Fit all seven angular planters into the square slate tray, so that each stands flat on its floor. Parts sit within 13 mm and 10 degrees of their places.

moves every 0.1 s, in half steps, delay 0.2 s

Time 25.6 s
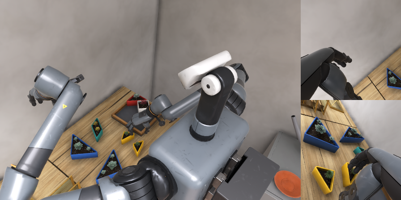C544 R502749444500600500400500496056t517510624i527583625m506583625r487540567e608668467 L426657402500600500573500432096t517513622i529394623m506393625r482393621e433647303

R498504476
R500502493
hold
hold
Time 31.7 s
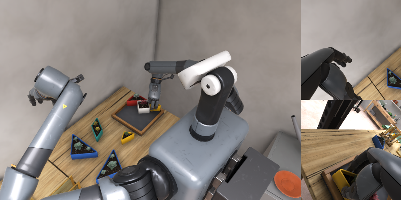C544 R524760507497600502485502401032t517521623i525567624m506573625r486543557e575667474 L426657402500600500573500432096t517513622i529394623m506393625r482393621e432647303

R497514508
R498512506
R501510506
R502506504
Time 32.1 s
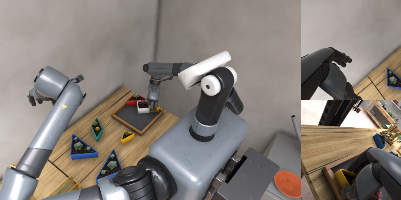C544 R523763508497600502485501401032t516522623i525567624m506573625r486543557e571669473 L426657402500600500573500432096t517513622i529394623m506393625r482393621e433647303

hold
hold
R503500502t501509498i500497499m500494498
Rt501500500i500499500m500499500
R503498502t500499500i500501500m500501500
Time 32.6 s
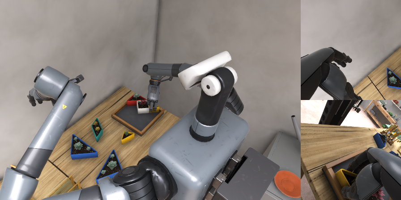C544 R523764508497600502485501401032t516522623i525567624m506573625r486543557e570670473 L426657402500600500573500432096t517513622i529394623m506393625r482393621e433647303

R502498501t500498500i500501500m500501500
Rt500497500i500502500m500502500
R500496500t500497500i500503500m500502500
R500480500t500495500i501509500m500505500r500499504
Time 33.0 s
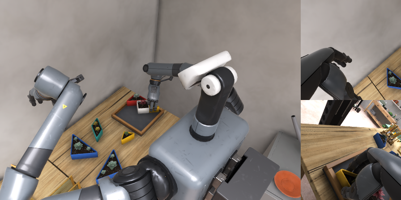C544 R524764508497600502485502401036t516520623i526570625m506576625r486543557e571670473 L426657402500600500573500432096t517513622i529394623m506393625r482393621e432647303

R498458499498500499500t500498500i501505500m500502500r500499505e520468510
R491434486498498499500t500494500i501509500m500506499r500499505e531452516
R480422470498494499500t500493500i501507500m500505499r500499505
R466432446498488499500t500494500m500504500r500499504
